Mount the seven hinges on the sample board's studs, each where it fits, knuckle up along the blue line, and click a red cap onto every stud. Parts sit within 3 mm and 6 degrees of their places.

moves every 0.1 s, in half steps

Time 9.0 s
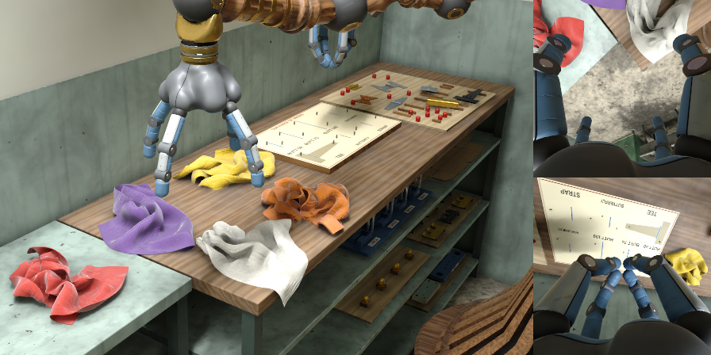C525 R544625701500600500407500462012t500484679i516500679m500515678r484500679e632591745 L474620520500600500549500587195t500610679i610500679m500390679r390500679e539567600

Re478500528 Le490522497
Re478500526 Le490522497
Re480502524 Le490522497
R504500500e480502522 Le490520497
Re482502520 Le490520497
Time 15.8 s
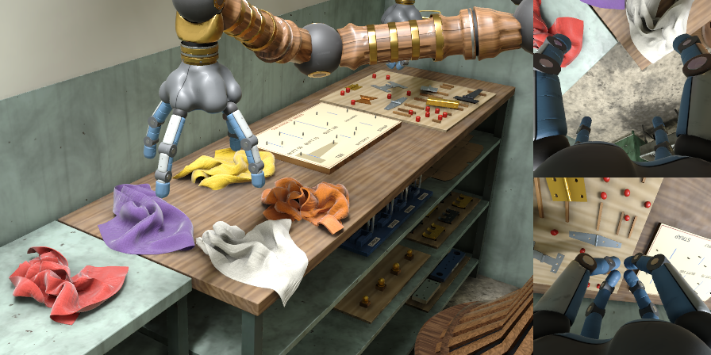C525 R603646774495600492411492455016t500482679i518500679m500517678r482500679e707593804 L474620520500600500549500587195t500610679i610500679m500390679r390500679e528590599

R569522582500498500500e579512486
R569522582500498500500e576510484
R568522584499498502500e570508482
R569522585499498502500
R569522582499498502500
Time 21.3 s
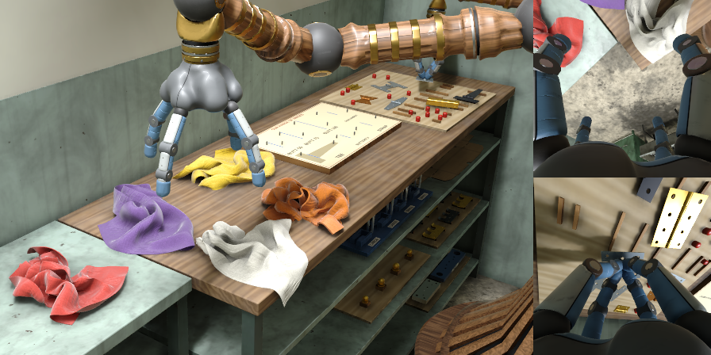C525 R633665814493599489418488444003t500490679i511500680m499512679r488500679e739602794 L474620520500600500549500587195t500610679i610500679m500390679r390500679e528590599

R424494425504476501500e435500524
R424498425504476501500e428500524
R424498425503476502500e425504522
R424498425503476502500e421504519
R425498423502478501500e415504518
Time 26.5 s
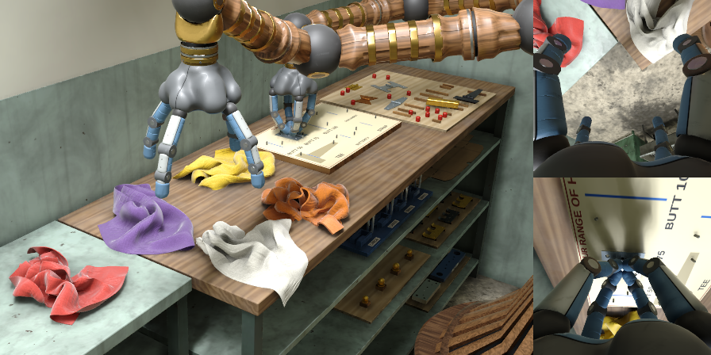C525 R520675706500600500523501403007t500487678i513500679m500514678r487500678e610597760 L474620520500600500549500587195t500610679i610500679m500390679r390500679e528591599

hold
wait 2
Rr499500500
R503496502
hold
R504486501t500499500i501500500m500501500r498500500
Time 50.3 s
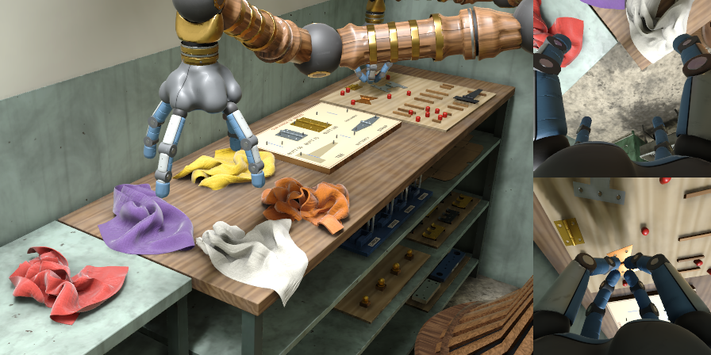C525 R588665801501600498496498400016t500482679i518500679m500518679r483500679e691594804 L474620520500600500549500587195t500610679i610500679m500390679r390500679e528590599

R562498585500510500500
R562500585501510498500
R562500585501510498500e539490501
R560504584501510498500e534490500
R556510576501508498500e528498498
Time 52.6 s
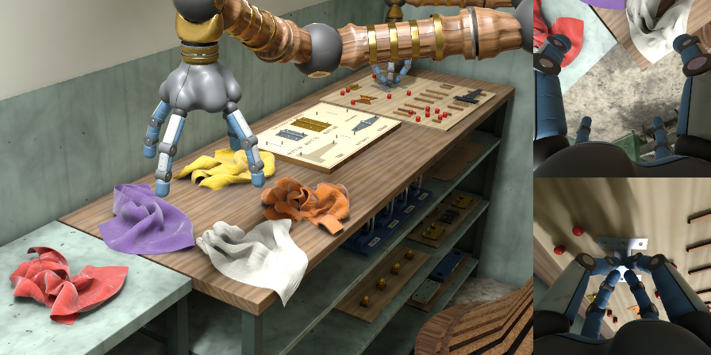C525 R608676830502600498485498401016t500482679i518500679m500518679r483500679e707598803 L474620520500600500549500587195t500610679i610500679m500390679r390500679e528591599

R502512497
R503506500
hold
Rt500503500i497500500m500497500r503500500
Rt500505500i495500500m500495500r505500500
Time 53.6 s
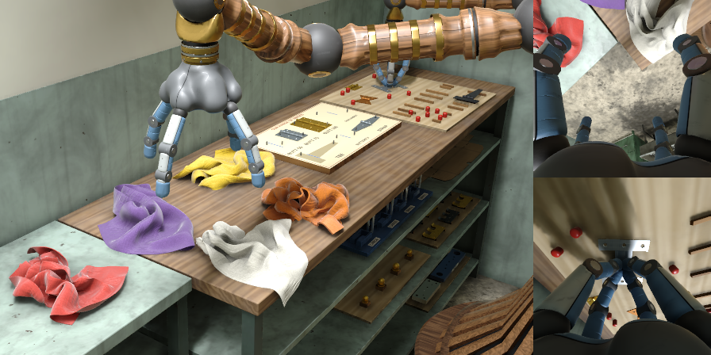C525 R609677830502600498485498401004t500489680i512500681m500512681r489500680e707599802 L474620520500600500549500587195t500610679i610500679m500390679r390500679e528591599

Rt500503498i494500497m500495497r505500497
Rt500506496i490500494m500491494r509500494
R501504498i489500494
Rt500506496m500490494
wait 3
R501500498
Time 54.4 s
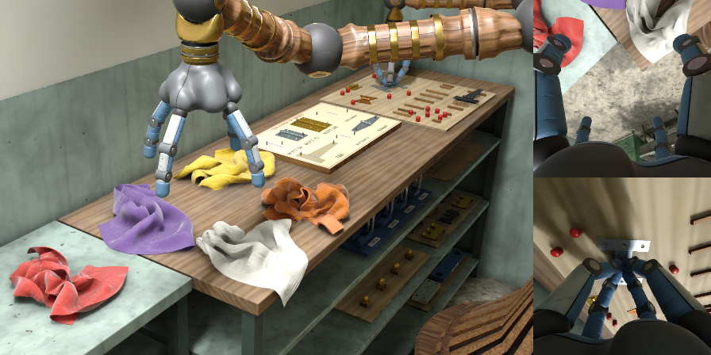C525 R608677830502600498485498401003t500489679i511500680m500512680r489500680e707599802 L474620520500600500549500587195t500610679i610500679m500390679r390500679e528591599

hold
R501498498
R501490498
R503482500
hold
R501494498
hold
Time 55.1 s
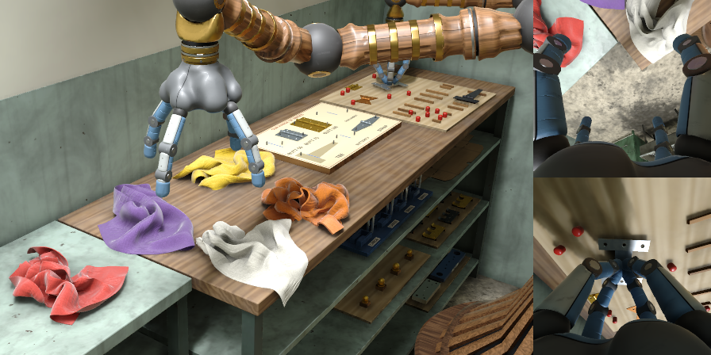C525 R609675830502600498485498401003t500489679i511500680m500512680r489500680e708598803 L474620520500600500549500587195t500610679i610500679m500390679r390500679e528590599

hold
R499470494e491480506
R492446484500498500500e487470508
R472446460500494500500e472476507
R454462434500490500500e458484507
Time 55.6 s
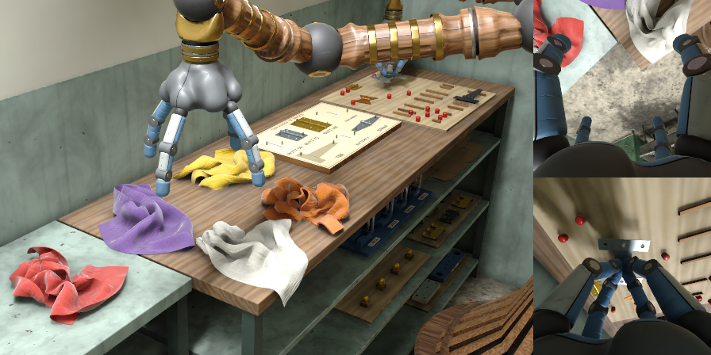C525 R606667826502600498487498401003t500489679i511500680m500512680r489500680e706593804 L474620520500600500549500587195t500610679i610500679m500390679r390500679e528590599

R442478420500488500500e448494504
R439492414500488500500e442500502
R439498414500488500500
R439498414500488500500
R438498412500488503500
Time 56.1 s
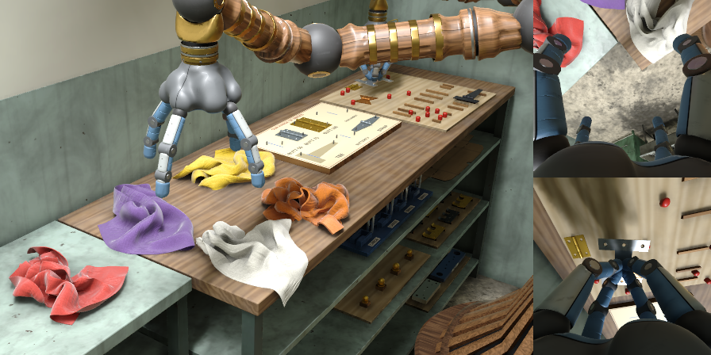C525 R589665803503600499499499400003t500489679i511500680m500512680r489500680e692593804 L474620520500600500549500587195t500610679i610500679m500390679r390500679e528590599

R439498414500488503500e430502494
R439498414499488502500
R439498414499488502500
R439500414500488500500
R441498415500488500500e415498480
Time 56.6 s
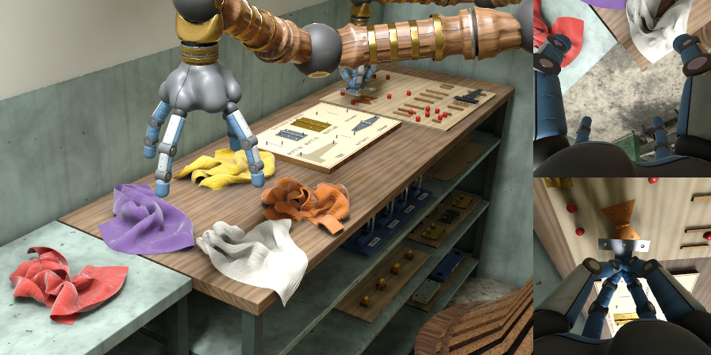C525 R571665780502600500510499401003t500489679i511500680m500512680r489500680e672594801 L474620520500600500549500587195t500610679i610500679m500390679r390500679e528591599

R441498415499488502500e419496478
R441498415500488503500
R442506416500486503500
R447514424499486502500
R463526448
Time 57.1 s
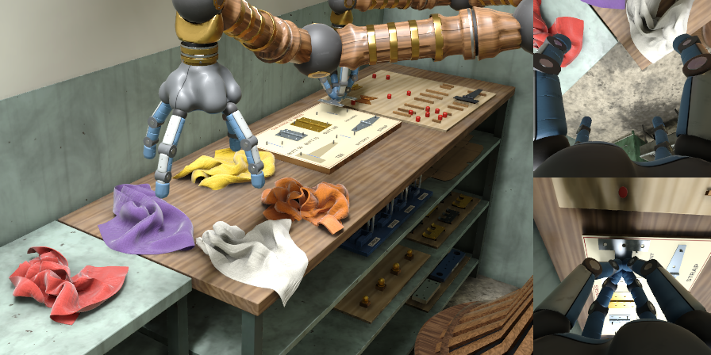C525 R555666757502600500522500403003t500489679i511500680m500512680r489500680e651595794 L474620520500600500549500587195t500610679i610500679m500390679r390500679e528590599

R482532474e469514482
R497522490
hold
hold
hold
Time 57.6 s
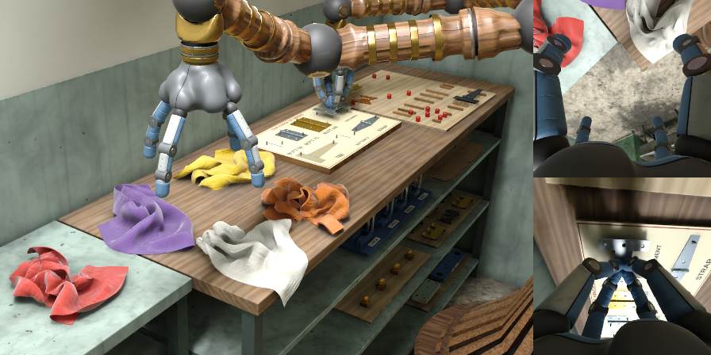C525 R552671753501600500523499403003t500489679i511500680m500512680r489500680e648597792 L474620520500600500549500587195t500610679i610500679m500390679r390500679e528590599

hold
hold
hold
R503498502
hold
hold
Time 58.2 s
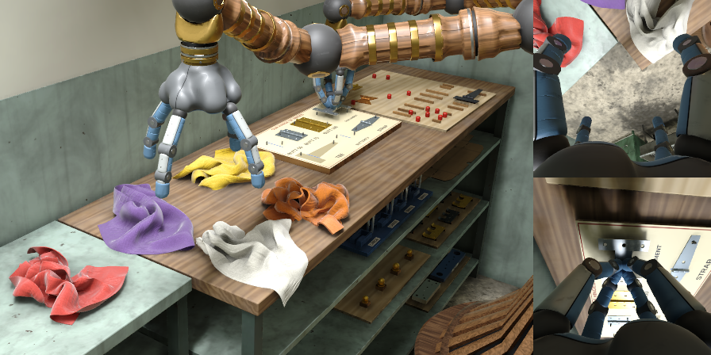C525 R552671753501600500523499403003t500489679i511500680m500512680r489500680e648597792 L474620520500600500549500587195t500610679i610500679m500390679r390500679e528590599

hold
R503504502
R503510502
R502510501
R502508501
R503510500
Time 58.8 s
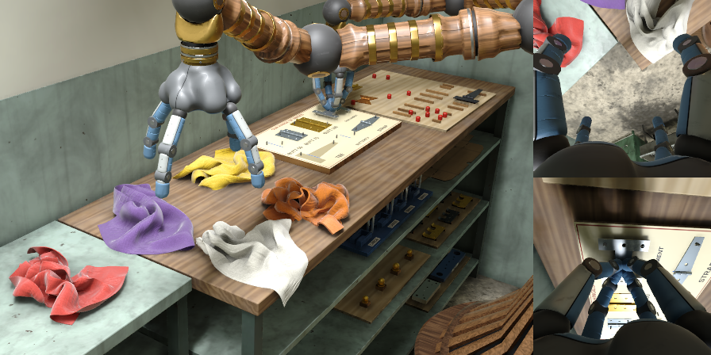C525 R552674753501600500523499403003t500489679i511500680m500512680r489500680e649599792 L474620520500600500549500587195t500610679i610500679m500390679r390500679e528590599

R504510501
hold
hold
hold
Rt500505497i491500495m500492495r508500495
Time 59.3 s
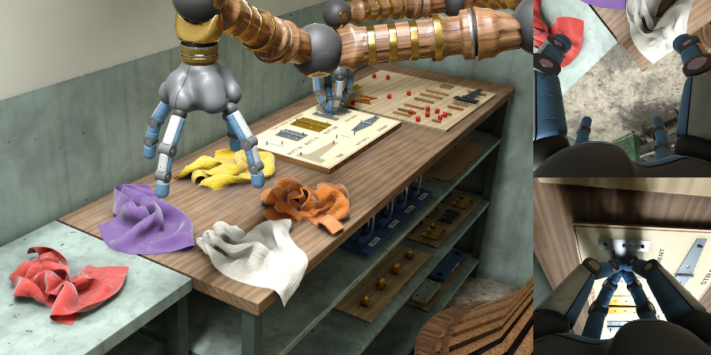C525 R552675753501600500523499403003t500489679i511500680m500512680r489500680e649599792 L474620520500600500549500587195t500610679i610500679m500390679r390500679e528590599

Rt500501499i496500497m500497497r503500497
Rt500496499i503500498m500502498r497500498
Rt500495500i505500499m501504499r495500499
hold
hold
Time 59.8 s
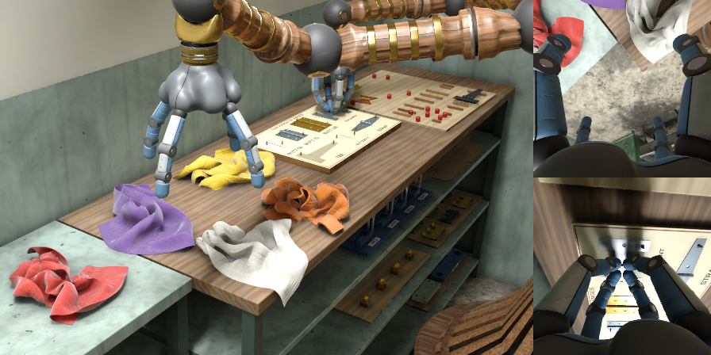C525 R552675753501600500523499403012t500484679i516500679m500516678r484500678e649599792 L474620520500600500549500587195t500610679i610500679m500390679r390500679e528590599

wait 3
R502498501
R502488501t500498500i502500500m500502500r498500500
R504470501
R513458512500498500500
R528452536498496499500
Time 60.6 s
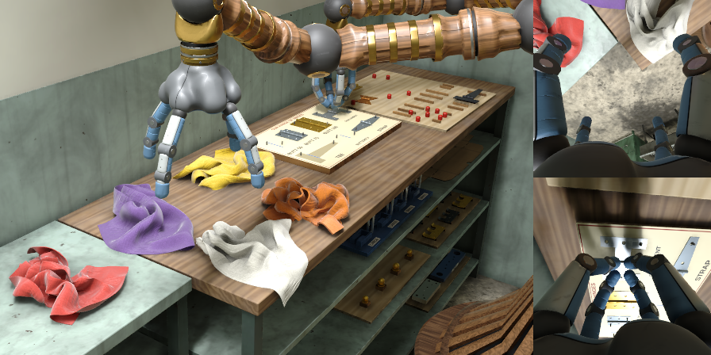C525 R553670754501600500524500403016t500482679i518500679m500518679r482500678e650597793 L474620520500600500549500587195t500610679i610500679m500390679r390500679e528590599

R543462556498496499500e544476525
R555482570498494499500e556484526
R561496576500492497500e564494524
R561500576501492498500e563496522
R561498576500494500500e563496519
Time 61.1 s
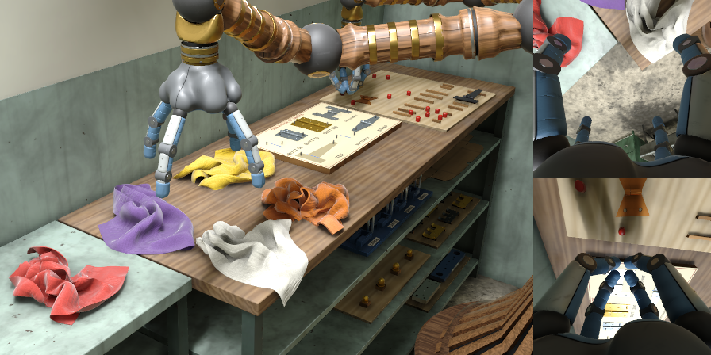C525 R567665773502600500529499404016t500482679i518500679m500518679r482500678e667593800 L474620520500600500549500587195t500610679i610500679m500390679r390500679e528590599

R561498576498494499500e563496516
R560504574500492497500e558498512
R557512571501492498500e553502509
R545522557501494498500e541504505
R528530533e520512500
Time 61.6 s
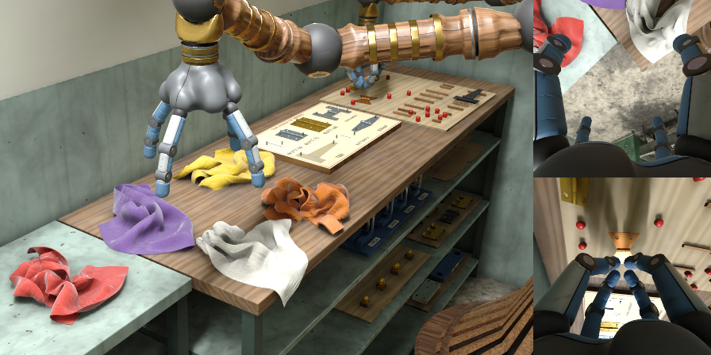C525 R582668792503600499536498407016t500482679i518500679m500518679r482500678e684593804 L474620520500600500549500587195t500610679i610500679m500390679r390500679e528590599

R512524514
R503512502
hold
hold
hold
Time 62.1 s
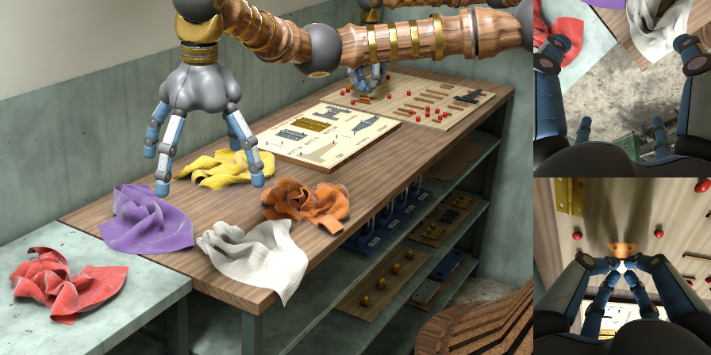C525 R583671794504600499536498407016t500482679i518500679m500518679r482500678e685595803 L474620520500600500549500587195t500610679i610500679m500390679r390500679e528590599

hold
R502512497504500501500
R504526495510500500500
R504526495510502500500
R501518498
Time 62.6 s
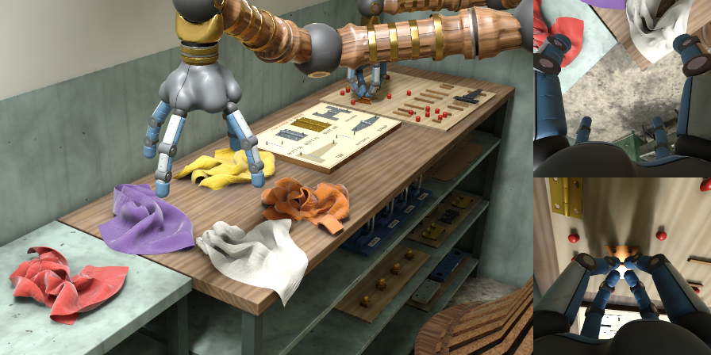C525 R583676793504600505535503406016t500482679i518500679m500518679r482500678e684596803 L474620520500600500549500587195t500610679i610500679m500390679r390500679e528590599

R503516500
R503514500
R503508500
Rr500501501
Rt500503500i497500500m499499501r501501501
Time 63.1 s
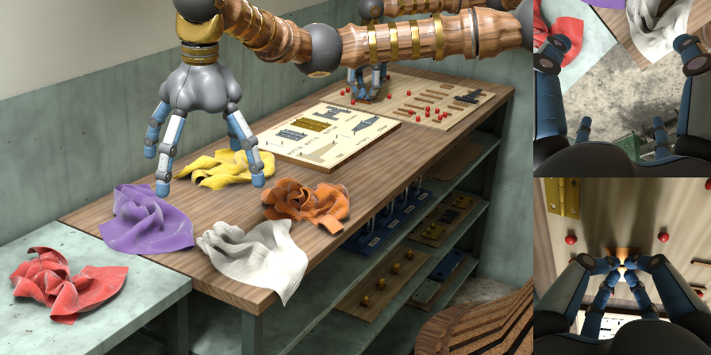C525 R583678793504600505535503406016t500482679i518500679m501517678r483499678e684597803 L474620520500600500549500587195t500610679i610500679m500390679r390500679e528590599

Rt500505500i495500500m499497501r503501501
Rt500505500i495500500m499496501r503500501
Rt500505500i494500500m500496501r504500501
Rt500505500i494500500m500496501r504500501
Rt500500499i494500499m500498500r505500500
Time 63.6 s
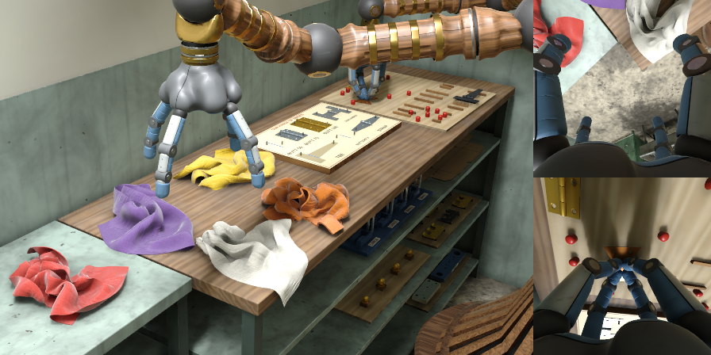C525 R583677793504600505535503406005t500488680i512500680m500513680r488500679e684597803 L474620520500600500549500587195t500610679i610500679m500390679r390500679e528590599

Ri498500499m500500499r506500500
Rt500504498i495500497m500496498r503500498
Rt500508498i491500495m500492496r507500496
Rt500509497i489500494m499490495r507500495
hold
Rr508500495
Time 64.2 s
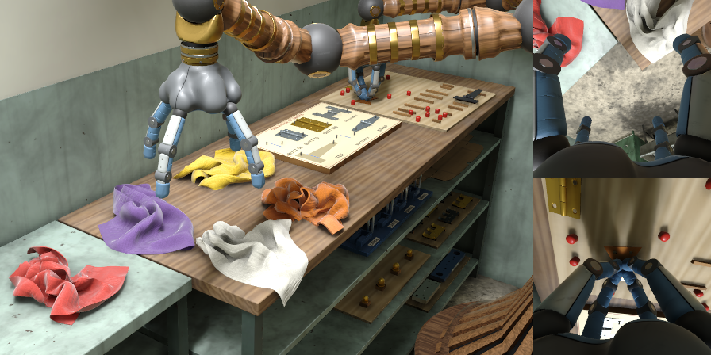C525 R583677793503600505535503406003t500490679i512500680m500512679r489500679e684597803 L474620520500600500549500587195t500610679i610500679m500390679r390500679e528590599

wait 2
R504504501
hold
R503502500
R503494500
R503486500
hold
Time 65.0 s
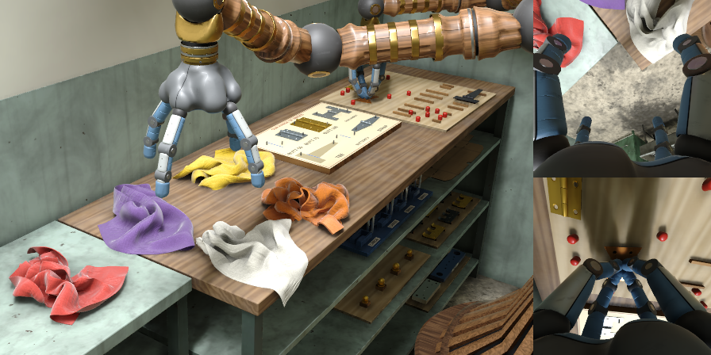C525 R583676793504600505535503406003t500490679i511500680m499512679r489500679e685597803 L474620520500600500549500587195t500610679i610500679m500390679r390500679e528590599

R503494500
hold
hold
R501472496
R498450486e485474504
R491446459e476474502
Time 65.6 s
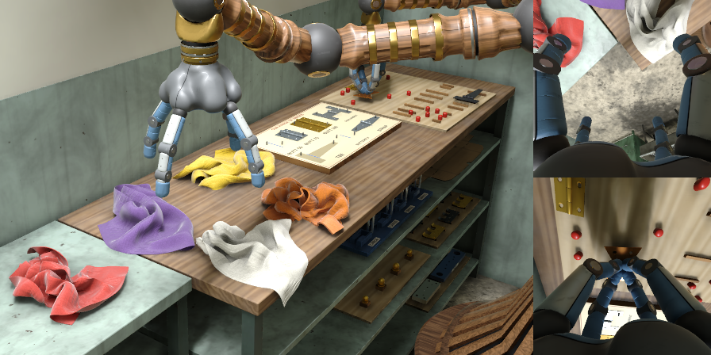C525 R583671792504600505535504406003t500490679i511500680m499512679r489500679e684594803 L474620520500600500549500587195t500610679i610500679m500390679r390500679e528590599

R480456429500502500500e460484498
R476474411500504500500e449498492
R474490404497506500500e444508489
R472498403e439512485
R472500403497504500500e434512482
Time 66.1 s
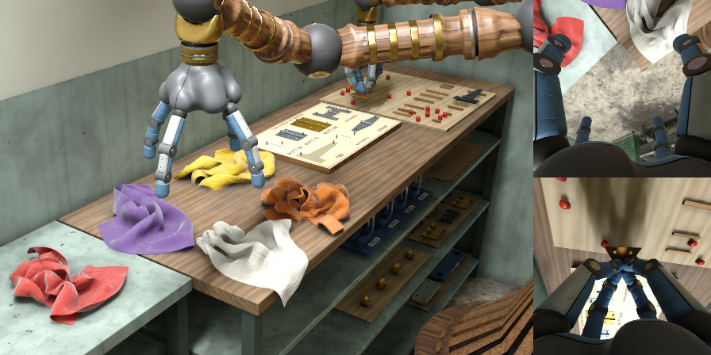C525 R576665769504600504532503405003t500490679i511500680m499512679r489500679e672593802 L474620520500600500549500587195t500610679i610500679m500390679r390500679e528591599

R473500401497504500500
R475500402497504500500
R475498402497504500500
R475498402497504500500e430510471
R473500401497504500500e429510468
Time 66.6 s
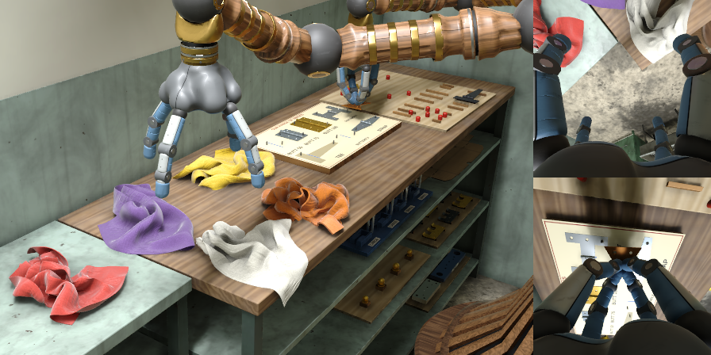C525 R568665742504600503528502404003t500490679i511500680m499512679r489500679e654596795 L474620520500600500549500587195t500610679i610500679m500390679r390500679e528590599

R473500401499504502500e430514464
R475498402499504502500e429510461
R474500404497504500500
R474506407496504502500
R478514415496504502500
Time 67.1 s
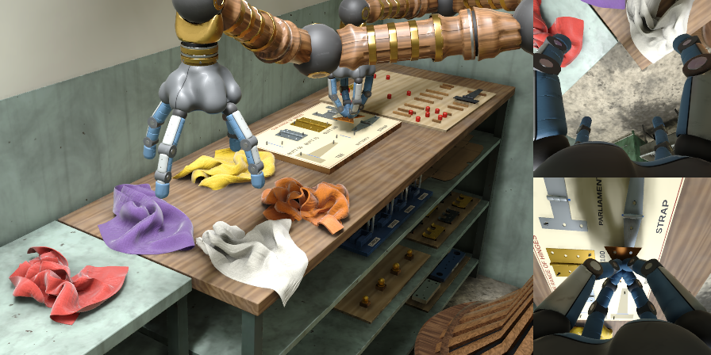C525 R560666715503600501524500403003t500490679i511500680m499512679r489500679e635599784 L474620520500600500549500587195t500610679i610500679m500390679r390500679e528591599

R486524441
R494532471
R499522492
hold
hold
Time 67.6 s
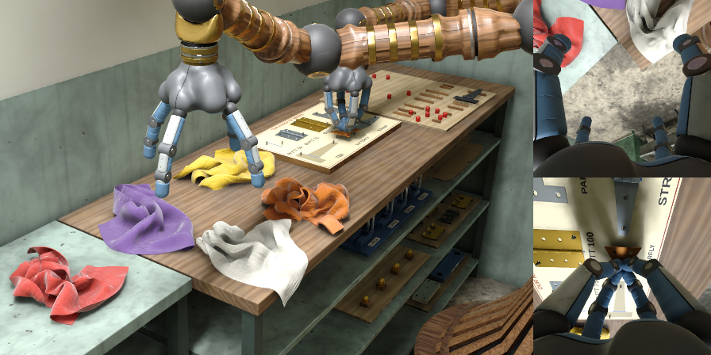C525 R558671706503600500523500403003t500490679i511500680m499512679r489500679e630603779 L474620520500600500549500587195t500610679i610500679m500390679r390500679e528590599

hold
R503502502e497498498
R503508502500502500500e497498498
R502510501
R503510500
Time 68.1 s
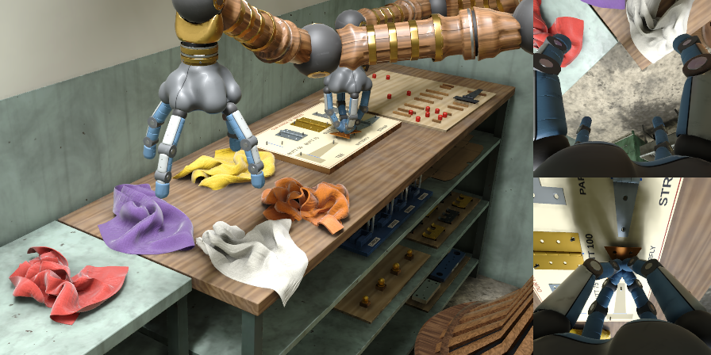C525 R558673706503600500522500402003t500490679i511500680m499512679r489500679e631603779 L474620520500600500549500587195t500610679i610500679m500390679r390500679e528590599

R503510500
R502508501
R502504501
hold
hold
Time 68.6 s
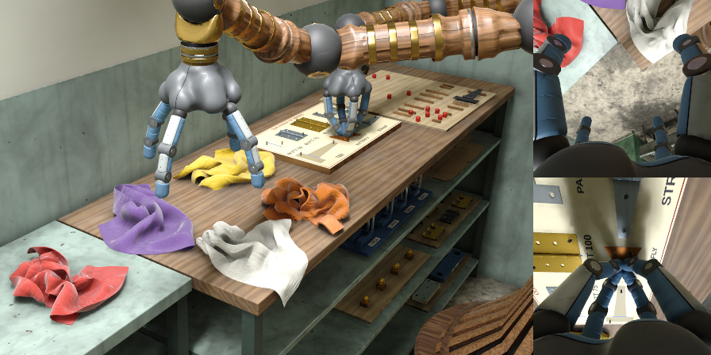C525 R558675706503600500522500402003t500490679i511500680m499512679r489500679e631604779 L474620520500600500549500587195t500610679i610500679m500390679r390500679e528590599

hold
Rt500505497i491500495m501492496r507500496
Rt500501498i496500497m501497498r502500498
Rt500496499i503500498m501502499r497500499
Rt500494500i505500499m501504500r495500500
Rr496500500
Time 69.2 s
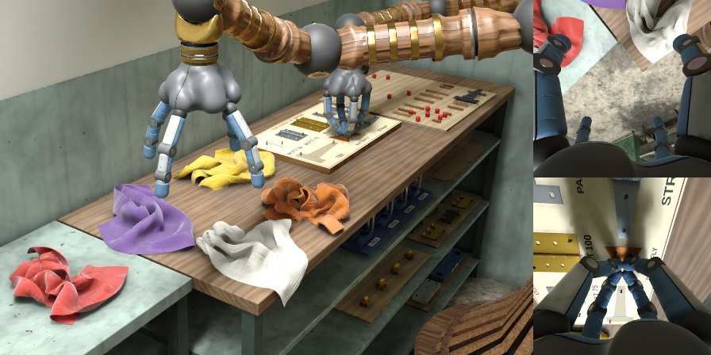C525 R558675706503600500522500402008t500486678i514500678m500514679r487500678e631604779 L474620520500600500549500587195t500610679i610500679m500390679r390500679e528590599

hold
Rm500501500
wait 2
R504496501
R504484501t500499500i501500500m500502500r498500500
R505466504
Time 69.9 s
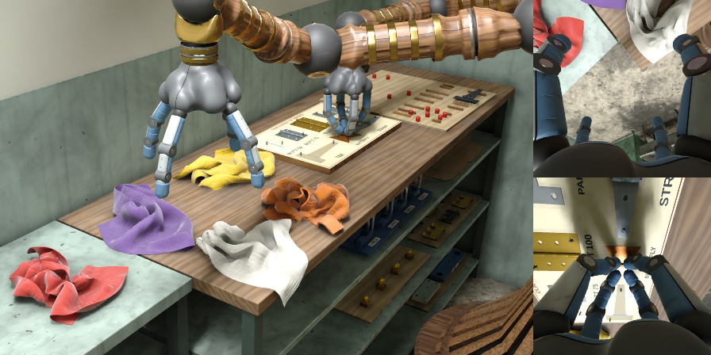C525 R558673706503600500522500402014t500483679i517500679m500517679r483500679e631604779 L474620520500600500549500587195t500610679i610500679m500390679r390500679e528590599

R518456516
R546456536
R569468555e563488546
R580484566e583494553
R585496570498500499500e592500550
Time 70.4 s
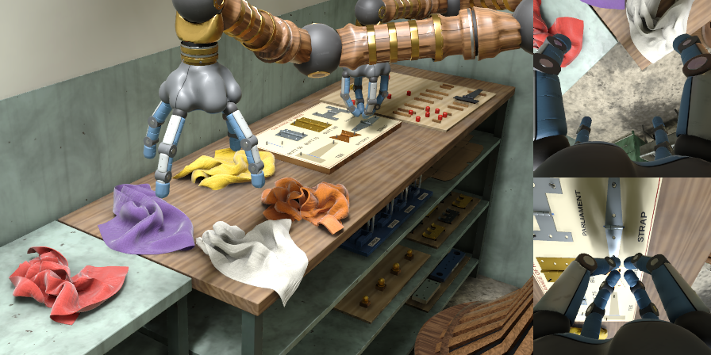C525 R573665719502600500522500402016t500483679i517500679m500518679r482500679e644600789 L474620520500600500549500587195t500610679i610500679m500390679r390500679e528590599

R585500570e596500545
R584500568
R584500568
R585500570
R585500570500502497500
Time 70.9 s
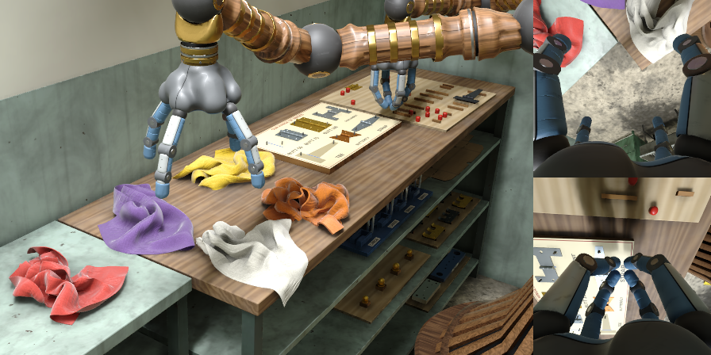C525 R596665738502600500522499402016t500483679i517500679m500518679r482500679e674600800 L474620520500600500549500587195t500610679i610500679m500390679r390500679e528590599

R585500570e615492519
R584500568e614486514
R584500568e616484508
R584500568e614488499
R584498568500500500500e616486490
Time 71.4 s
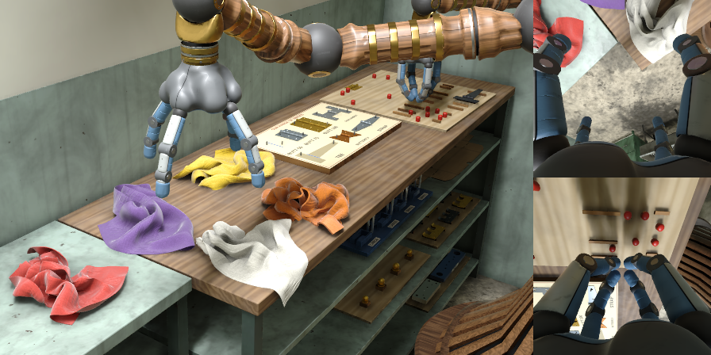C525 R619665757502600499521499402016t500483679i517500679m500518679r482500679e708598803 L474620520500600500549500587195t500610679i610500679m500390679r390500679e528590599

R585498567e615482485
R584500568
R584500568
R584498568500502497500
R585498567
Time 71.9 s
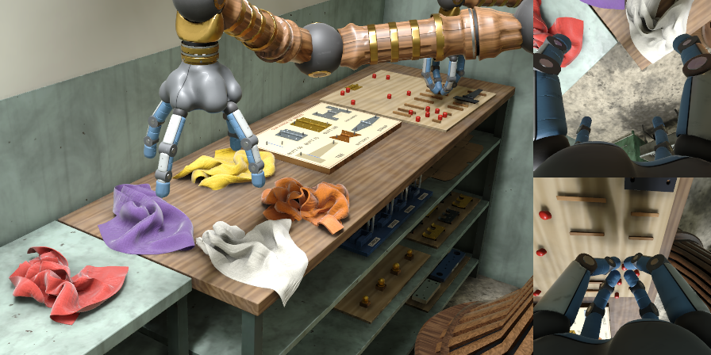C525 R641665776503600498521498402016t500483679i517500679m500518679r482500679e740593795 L474620520500600500549500587195t500610679i610500679m500390679r390500679e528590599

R585498567
R584500568500500500500
R582502567
R580504566e565480458
R569510555
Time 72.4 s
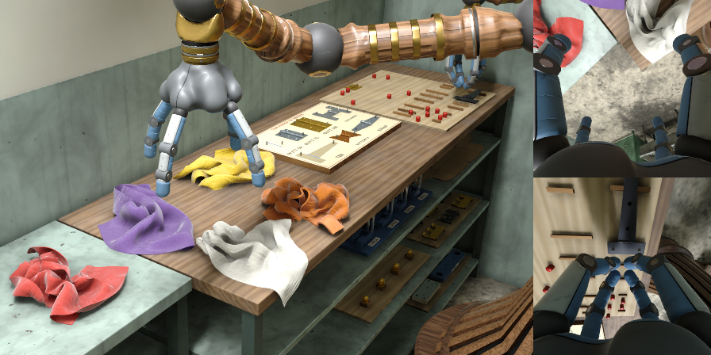C525 R664666794503600498521497402016t500483679i517500679m500518679r482500679e764589783 L474620520500600500549500587195t500610679i610500679m500390679r390500679e528590599

R547520537
R524520518
R510508507
hold
hold
